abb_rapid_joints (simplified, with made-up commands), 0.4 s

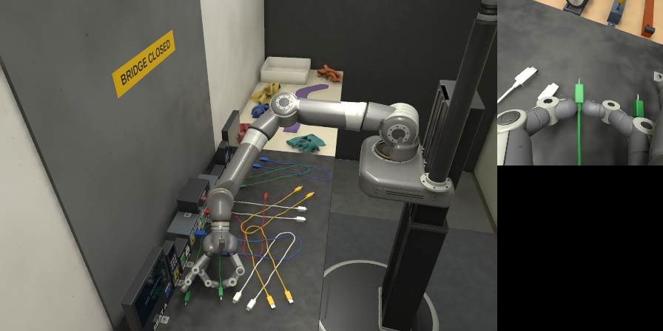R joints 4 84 58 80 -33 35 0, 550 507 38, -18 69 -70, 94 33 8, 5, tips 0 -16 158, 30 110 168, 0 13 160, -30 116 164. Torso joints 869. Camera 225 1206 1047, 24 -78 -58, -96 -27 -3
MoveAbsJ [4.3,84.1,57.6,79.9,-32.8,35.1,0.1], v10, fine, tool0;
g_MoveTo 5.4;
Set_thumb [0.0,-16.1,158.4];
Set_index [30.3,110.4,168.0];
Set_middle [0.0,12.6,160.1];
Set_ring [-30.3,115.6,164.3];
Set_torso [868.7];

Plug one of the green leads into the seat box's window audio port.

MoveAbsJ [6.3,66.3,50.5,98.4,-28.5,16.6,28.4], v200, fine, tool0;
g_MoveTo 0.0;
Set_thumb [0.0,-3.6,150.9];
Set_index [30.3,107.3,169.9];
Set_middle [0.0,-7.0,148.1];
Set_ring [-30.3,107.4,169.4];
